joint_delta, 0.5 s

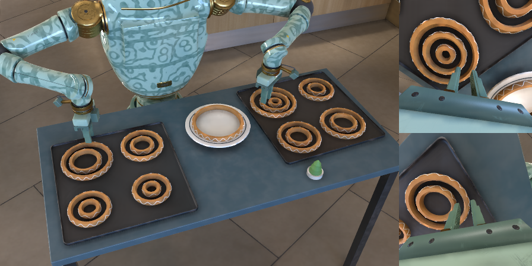R joints 69 79 -73 136 -137 100 136, 357 -320 50, 0 0 -100, -94 35 0, 24. L joints 58 78 -56 132 112 -106 -59, 373 329 65, -2 -2 -100, 59 -81 0, 24. Torso joints 225. Base. Camera 1516 -326 1084, -69 24 -68, 32 95 0

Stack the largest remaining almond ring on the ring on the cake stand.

R501500501500501501499500 L593465419499510470504500 B500500500
